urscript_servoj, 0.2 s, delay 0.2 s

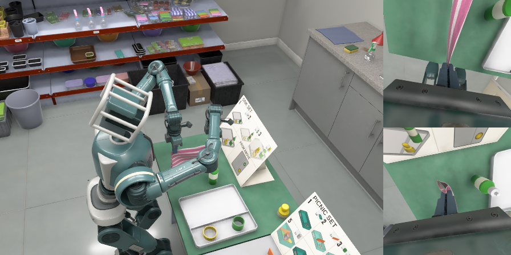R joints 97 -4 -87 63 -85 96 -114, 489 78 162, 0 -2 -100, 2 -100 2, 2. L joints 124 31 -106 132 -67 71 -85, 286 74 163, 1 -3 -100, 2 -100 3, 2. Torso joints 346. Base. Camera -42 -1071 1390, 25 70 -67, 95 -31 3
servoj([1.6953, -0.0740, -1.5192, 1.0937, -1.4883, 1.6783, -1.9846]) # right
rq_move(249) # right
servoj([2.1659, 0.5359, -1.8586, 2.3015, -1.1674, 1.2417, -1.4863]) # left
rq_move(250) # left
set_torso([0.346])
set_base([0.000, 0.000, 0.0000])

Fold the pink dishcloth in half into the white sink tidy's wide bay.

servoj([1.8865, -0.0222, -1.4947, 1.0545, -1.3491, 1.8217, -2.0536]) # right
rq_move(245) # right
servoj([2.2918, 0.4558, -1.6740, 2.0903, -0.9006, 1.4037, -1.5561]) # left
rq_move(255) # left
set_base([0.000, 0.000, -0.0001])
